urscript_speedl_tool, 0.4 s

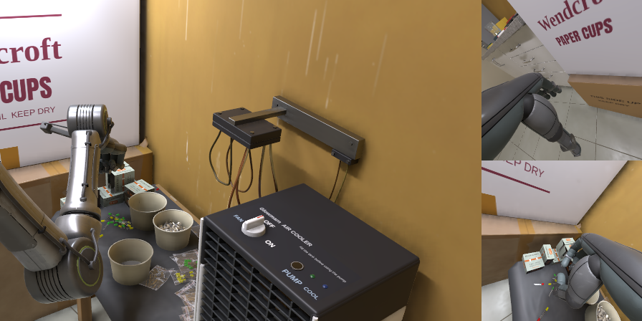R -299 685 1142, -9 100 1, 13 0 99, 6, tips 21 39 128, 21 73 130, 8 52 88, -12 48 79, -25 46 71. L -1049 526 1097, 0 100 0, -13 0 -99, 114, tips 18 13 147, 25 -124 148, 5 -125 149, -15 -125 145, -33 -123 122. Camera 807, 4 46 89, 100 -9 0

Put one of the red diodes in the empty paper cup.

speedl(in_tool([-0.009, -0.001, 0.100, 0.00, 0.00, 0.00]), a=5) # right
rq_move(241) # right
set_thumb([0.000, 0.000, 0.000]) # right
set_index([0.000, 0.000, 0.000]) # right
set_middle([0.000, 0.000, 0.000]) # right
set_ring([0.000, 0.000, 0.000]) # right
set_little([0.000, 0.000, 0.000]) # right
speedl(in_tool([0.000, 0.000, 0.100, 0.00, 0.00, 0.00]), a=5) # left
rq_move(0) # left
set_thumb([0.000, 0.000, 0.000]) # left
set_index([0.000, 0.000, 0.000]) # left
set_middle([0.000, 0.000, 0.000]) # left
set_ring([0.000, 0.000, 0.000]) # left
set_little([0.000, 0.000, 0.000]) # left
